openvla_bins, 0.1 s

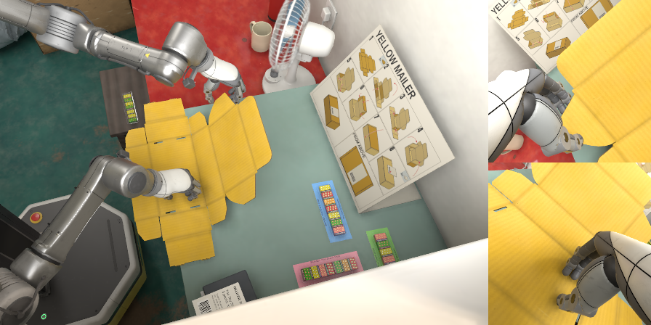R -180 82 1104, -7 46 89, 92 -30 23, 31, tips 15 26 134, 24 72 135, 6 74 135, -11 76 131. L -62 -176 1125, -15 47 87, -98 7 -20, 42, tips 14 -22 134, 25 -80 135, 7 -80 135, -11 -80 131. Base. Camera 1823, 4 -46 -89

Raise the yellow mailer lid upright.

128 128 128 128 128 128 106 128 128 128 128 129 128 128 128 128 128 128 128 113 127 120 126 140 133 98 128 128 128 128 128 128 128 128 128 128 128 128 128 128 128
